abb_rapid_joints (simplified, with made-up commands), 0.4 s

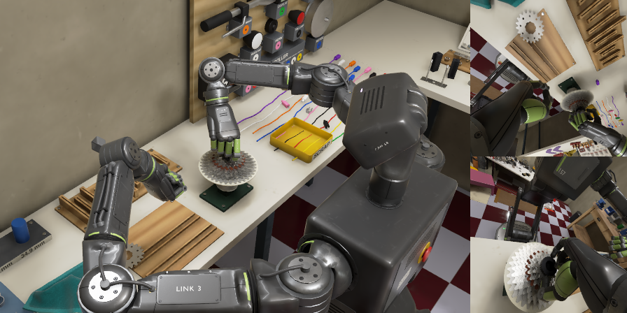R joints 95 24 -95 59 130 -104 -109, 495 -135 140, 0 -1 -100, -85 52 -1, 28, tips 16 17 106, 16 77 108, 6 43 73, -10 40 63, -22 40 57. L joints 88 48 -76 98 121 -74 142, 468 66 226, -2 -98 -20, 11 -20 97, 0, tips 33 -78 94, 29 -110 121, 5 -40 64, -10 -38 59, -22 -38 55. Torso joints 372. Base. Camera -211 768 1067, 47 -62 -63, -77 -64 5
T_ROB_R: MoveAbsJ [95.3,23.7,-95.2,59.1,129.9,-103.9,-109.1], v10, fine, tool0;
T_ROB_R: g_MoveTo 27.8;
T_ROB_R: Set_thumb [16.3,17.4,106.5];
T_ROB_R: Set_index [16.4,77.1,107.9];
T_ROB_R: Set_middle [6.2,43.3,73.0];
T_ROB_R: Set_ring [-9.9,39.9,62.6];
T_ROB_R: Set_little [-22.0,40.0,57.0];
T_ROB_L: MoveAbsJ [88.0,47.8,-76.1,98.1,120.9,-73.7,141.6], v10, fine, tool0;
T_ROB_L: g_MoveTo 0.0;
T_ROB_L: Set_thumb [32.7,-77.9,94.2];
T_ROB_L: Set_index [28.9,-110.0,121.0];
T_ROB_L: Set_middle [5.4,-40.5,64.1];
T_ROB_L: Set_ring [-10.2,-37.5,59.1];
T_ROB_L: Set_little [-21.7,-37.9,54.6];
Set_torso [372.2];
Set_base [0.0,0.0,0.0];

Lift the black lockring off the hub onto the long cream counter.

T_ROB_R: MoveAbsJ [98.9,40.5,-99.0,81.4,130.7,-71.6,-67.4], v300, fine, tool0;
T_ROB_R: g_MoveTo 28.1;
T_ROB_R: Set_thumb [16.3,17.7,106.4];
T_ROB_R: Set_index [16.5,77.0,107.8];
T_ROB_R: Set_middle [6.2,43.3,74.0];
T_ROB_R: Set_ring [-9.9,40.0,65.3];
T_ROB_R: Set_little [-21.5,40.0,58.6];
T_ROB_L: MoveAbsJ [88.0,47.9,-76.1,98.1,120.9,-73.7,141.6], v10, fine, tool0;
T_ROB_L: Set_thumb [32.8,-78.1,94.6];
T_ROB_L: Set_index [29.0,-110.3,120.8];
T_ROB_L: Set_middle [5.4,-40.5,64.2];
T_ROB_L: Set_ring [-10.3,-37.9,58.9];
T_ROB_L: Set_little [-21.6,-37.6,55.1];
